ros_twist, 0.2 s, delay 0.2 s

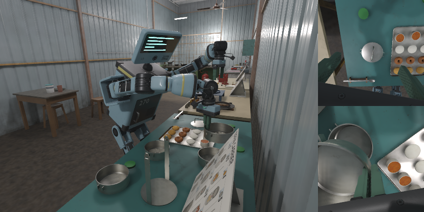R 623 -108 173, 0 0 -100, -98 19 0, 4. L 498 307 371, 0 0 -100, 0 -100 0, 110. Base. Camera 986 -897 534, -63 72 -28, 76 65 -3

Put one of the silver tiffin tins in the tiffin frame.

right_twist: {linear: {x: -0.003, y: -0.203, z: 0.086}, angular: {x: 0.00, y: 0.00, z: 0.66}}
right_gripper: {position: 0.000}
left_twist: {linear: {x: 0.000, y: 0.000, z: 0.000}, angular: {x: 0.00, y: 0.00, z: 0.00}}
left_gripper: {position: 0.110}
cmd_vel: {linear: {x: 0.000, y: 0.000}, angular: {z: 0.00}}
